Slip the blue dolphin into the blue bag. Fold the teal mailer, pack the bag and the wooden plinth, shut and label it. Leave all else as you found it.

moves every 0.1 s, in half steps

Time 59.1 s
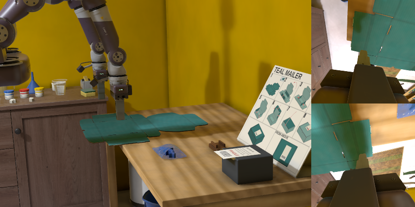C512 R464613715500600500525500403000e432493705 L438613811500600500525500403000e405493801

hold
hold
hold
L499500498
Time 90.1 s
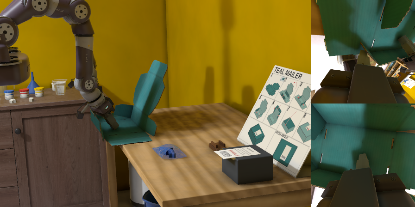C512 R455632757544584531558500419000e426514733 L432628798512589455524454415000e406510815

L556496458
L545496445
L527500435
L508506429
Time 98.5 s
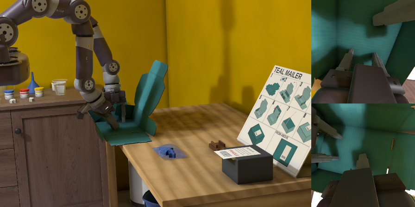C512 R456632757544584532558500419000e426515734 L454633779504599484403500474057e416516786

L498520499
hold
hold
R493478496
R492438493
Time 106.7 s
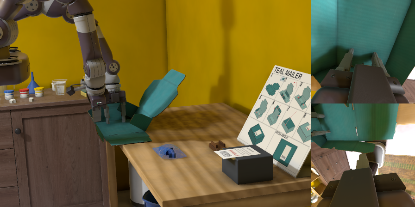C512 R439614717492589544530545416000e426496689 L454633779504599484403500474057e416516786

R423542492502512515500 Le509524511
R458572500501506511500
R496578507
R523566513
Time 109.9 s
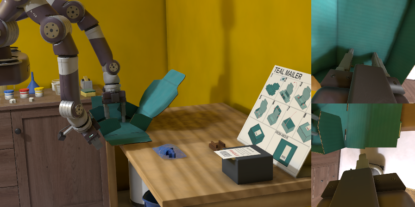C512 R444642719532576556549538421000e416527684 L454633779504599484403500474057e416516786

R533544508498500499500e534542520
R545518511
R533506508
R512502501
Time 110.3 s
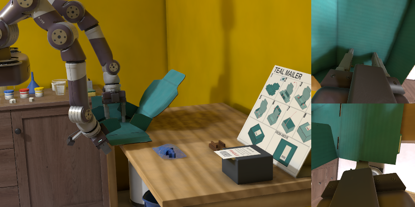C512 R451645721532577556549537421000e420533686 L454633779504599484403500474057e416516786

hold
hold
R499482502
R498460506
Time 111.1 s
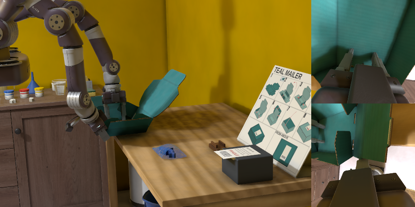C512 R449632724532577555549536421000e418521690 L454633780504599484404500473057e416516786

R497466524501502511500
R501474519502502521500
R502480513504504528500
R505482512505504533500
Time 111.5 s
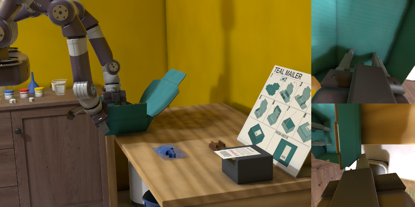C512 R449627728520581555540544420000e420514693 L455633780505599485404500472057e416516786

R509482513503504534500
R510482515501502534500
R518482516497500530500
R526484518494498527500 L492520498498502499500
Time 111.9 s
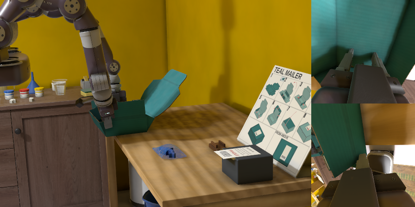C512 R452623731501585553527551418000e429508696 L455633780504599484404500473057e416516786

R529486521493496525500
R531488524489496522500
R519498527486498513500
R506506529485498502500
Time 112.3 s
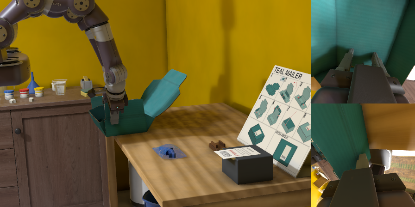C512 R456621736488589545523546414000e435506702 L455633780505599484404500473057e416516787

R500508521
R503502505500502500500
R510490474513502504500 L493520496
R516478446527500506500
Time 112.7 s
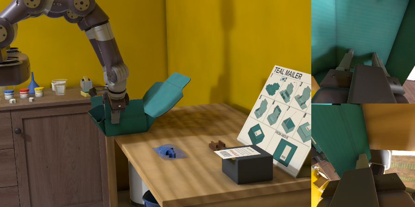C512 R457620734487587548523550416000e435506702 L455633780504599484404500473057e416516786

R517480428529500507500
R516490423521500506500
R519506422512500503500
R517516428
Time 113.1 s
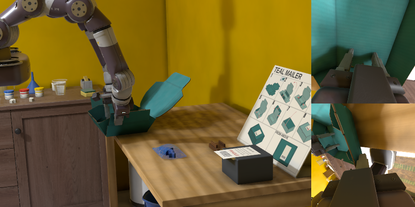C512 R462618718484579559521561424000e438511686 L455633780504599484404500473057e416516786

R510514453
hold
hold
R500502500500500500500
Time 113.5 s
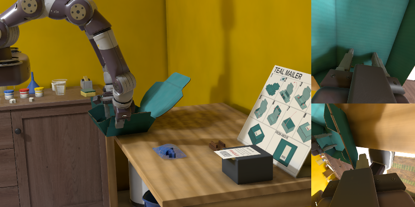C512 R463619715484579559521561424000e438513682 L455633780504599484404500473057e416516786

hold
L492514498
R499502498 L492480498
L492438500
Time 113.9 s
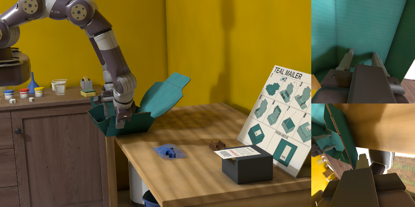C512 R463620715484579559521561424000e438513681 L454630780504599484404500473057e416514786

L499410504502500499500
L495410509506498502505
L493432523513496506500
L494456542521494508522
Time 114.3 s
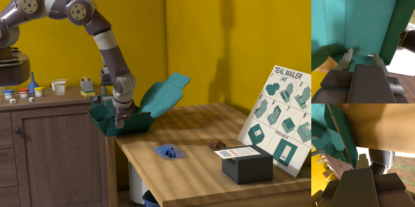C512 R463619714484579559521561424000e438513681 L453613784503599490404500472076e412499786

L488476561521496508500
L484490568517496505500
L485496545
hold
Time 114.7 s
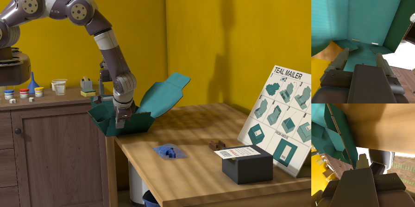C512 R463619715484579559521561424000e438513681 L451611795500600499405500470084e410496790

L496500501
hold
L499502498502500501500
L499510498
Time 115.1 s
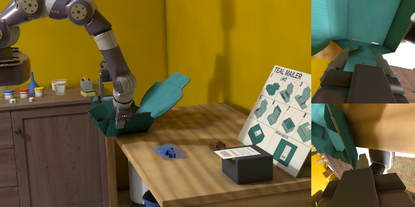C512 R463620715484579559521561424000e438513681 L451611795500600500405500470084e410496790

L496520499
L492522498
L489516495500500500491
L488520492
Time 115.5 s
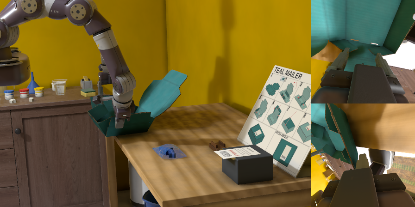C512 R463619715484579559521561424000e438513681 L450615795500600500405501470074e411498790

L491522495499500502486
L497518497
L499522498500500500488
L499526498
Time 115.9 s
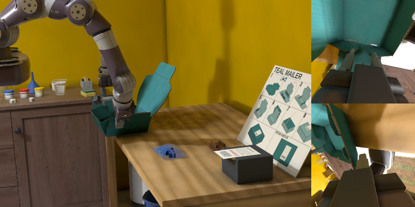C512 R463619715484579559521561424000e438513681 L450617795500600500405501470051e412500790

L499524498500500500489
L499530496
L500526494500500500491
L500532494
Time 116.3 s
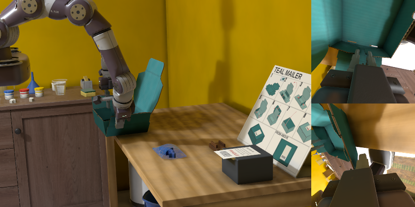C512 R463619715484579559521561424000e438513681 L450620794500600500405500470023e413502790

L500528492500500500493
L498530491
L498522493
hold
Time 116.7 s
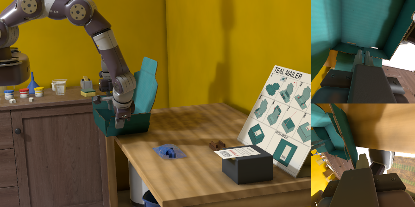C512 R463619715484579559521561424000e438513681 L450621794500600501405501470011e413504789

hold
R506488521500498500500
R508474544498498499500
R501470552494498498500
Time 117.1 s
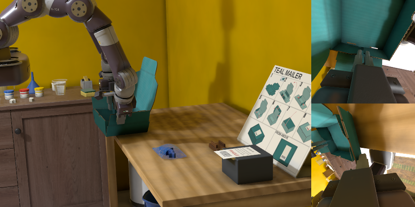C512 R464616721484580558522560423000e438511685 L450621793500600501405501470011e413504789

R491472552490498497500
R486476548487500496500
R485482545483500495500
R484488539483500495500
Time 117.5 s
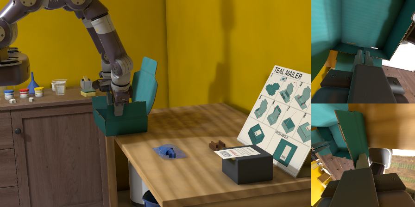C512 R461611731487587548524550417000e435501696 L450621794500600501405501470011e413504789

R484494535483500495500
R484502533482500497500
R485508531480500496500
R483516528479500494500
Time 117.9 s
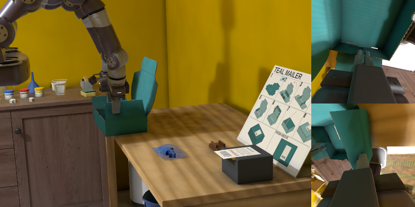C512 R458611738490593535525536410000e431497706 L450621793500600501405501470011e413504789

R483520524475500493510
R486520511469500493509
R492514498467498492540
R496512491467498490540
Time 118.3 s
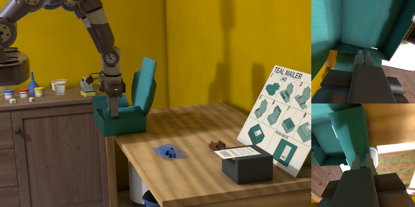C512 R455614740496599512527513405034e429495717 L450621793501600501405501470011e413504789

R496514491467500490500
R500526494479500494500 L497514497
R500538494 L496510499
R499544496498500499497 L497510497
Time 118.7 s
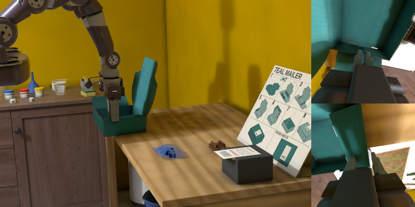C512 R455620739500600500527500404046e429498723 L450621794500600500405500470012e413504789

R499544498
R499544498
R499546498
R499546498
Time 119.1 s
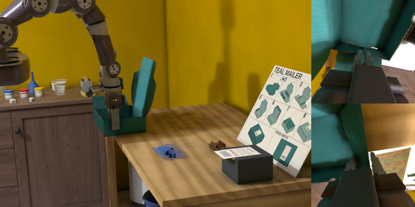C512 R455629740500600500527500404045e432505725 L450621794500600500405500470013e413504789

R497542497500500500495
R500528494
R500512492500500500492
R501506490
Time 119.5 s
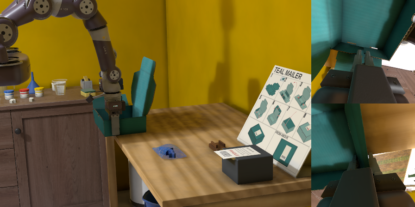C512 R455633739500600500527500404033e433510725 L450621793500600500405500470013e413504789

R501504488501500498490
R502502486
R502500486498500499490
R500498487498498499490
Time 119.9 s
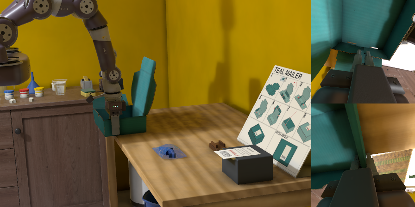C512 R456633737500600501527501404020e433510724 L450621793500600500405501470013e413504789

R499496489498498499490
R498496491498500499490
R500500494498500499492
R499500496498498499493
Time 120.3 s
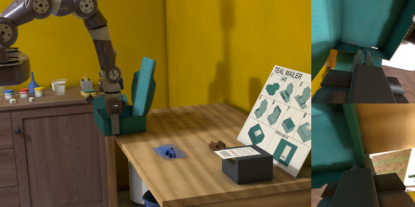C512 R456632737500600501527501404014e433509723 L450621793501600500405501470013e413503789

R499500496498498499493
R499500496498500499493
hold
hold
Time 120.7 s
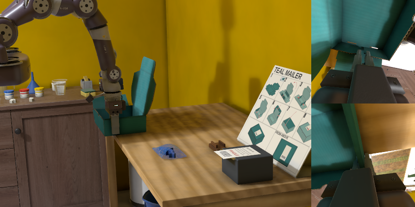C512 R456632736500600499527499404013e433509724 L451621793501600500405501470013e413503789

hold
R498504499 L498470493499496504500
R498506501 L503436484494488505500
R498504499 L515440465486466506500
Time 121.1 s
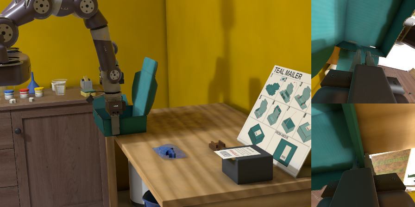C512 R456633737500600500527500404013e433509724 L451613791498600497407498463016e412499789

L521468444475446514495
L527484435470436516500
L530486432468434516494
L530486432466434515500
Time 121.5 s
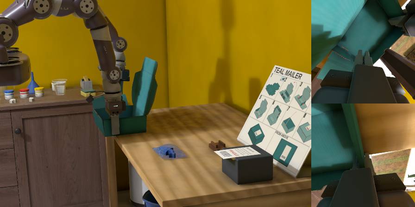C512 R456633737500600500527500404013e433509724 L457609778493596475435477428008e414500788

L530486434467434513500
L529486436469432514500
L532486432468434516492
L535496423469438514500
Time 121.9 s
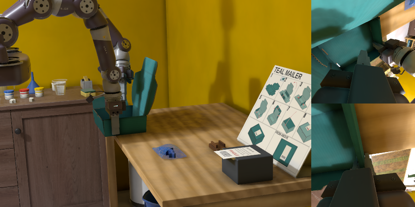C512 R456633737500600500527500404013e433509724 L464607764501588452478454414000e415504788

L536508413471442512500
L535518402474446511500
L535524402476450510500
L529530417482462505500
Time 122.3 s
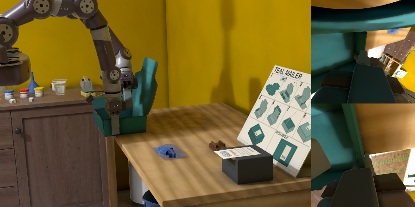C512 R456633737500600500527500404013e433509724 L472611744513579441515439422000e417511781

L520534439487476502500
L510532467494488500500
L501526488
L499522498499498498500
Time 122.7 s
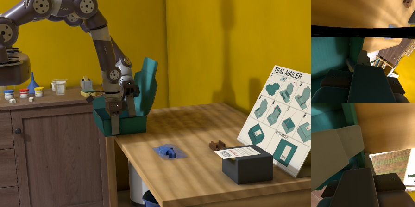C512 R456633737500600500527500404013e433509724 L474616739517577438521436426000e418519777

L499528498
L499530498
hold
hold
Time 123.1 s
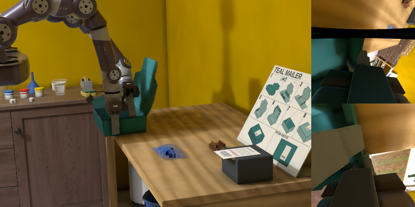C512 R456633737500600499527499404013e434510724 L474617739518576437520435427000e418520778

hold
R499504498502498501509
hold
R499502498500500500509
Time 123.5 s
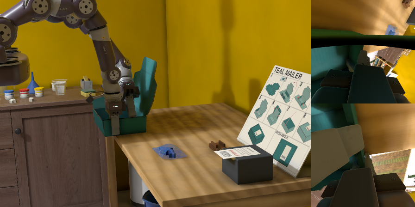C512 R456633737501600500528500404014e434510724 L474617739518576437520435427000e418521778

hold
hold
hold
hold
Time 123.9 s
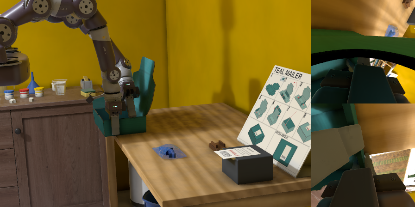C512 R456633737501600500527499404014e434510724 L474617739518576437521435427000e418521778

hold
L487498531
L476476566
R497500497502500501509 L465472592
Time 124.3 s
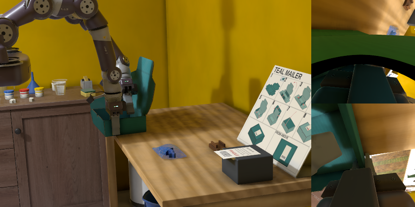C512 R456633737500600500528500404015e433510724 L472614748518576438521435427000e418516782

L462470595
R497500497500500500500 L457478596
L457480596
L457484596
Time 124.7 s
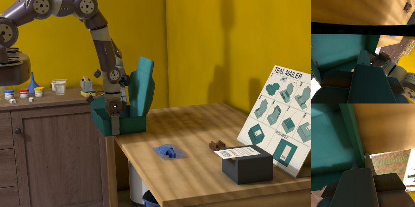C512 R456633737500600500528500404015e433509724 L463610770518577438521436426000e414508795

L452486594503502503500
Re500512508 L446488592505502504500e486486569
L444490592508500502500
L443494589508500502500
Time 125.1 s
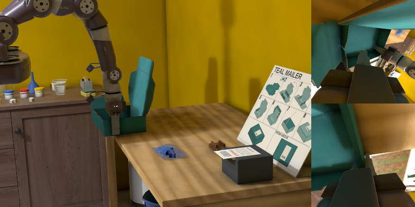C512 R456633737500600500528500404015e433509724 L453607790517579441522439424000e409502808

L441494589505500504500
L442492591505500504500
L444494592508502502500
L445504588508502502500
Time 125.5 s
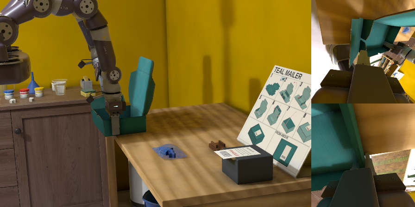C512 R456633737500600500528500404015e433510724 L441606810516581444522442422000e401499820

L446518584508500502500
L453538576508500502500
L461554562
L480568525499500502500
